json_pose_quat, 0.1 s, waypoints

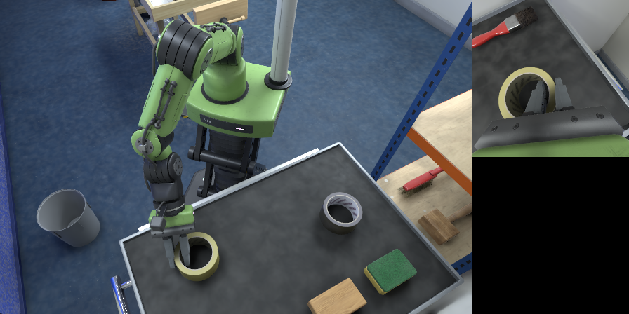R 556 74 36, 59 30 -75, 46 -89 0, 21. Camera 744 287 782, -55 -20 -81, -31 95 -2
{"arm": {"position": [0.556, 0.074, 0.036], "rotation": [0.084, -0.909, -0.218, -0.345], "gripper": 0.021}}

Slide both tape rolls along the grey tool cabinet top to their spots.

{"arm": {"position": [0.570, 0.049, 0.032], "rotation": [0.075, -0.915, -0.195, -0.346], "gripper": 0.000}}
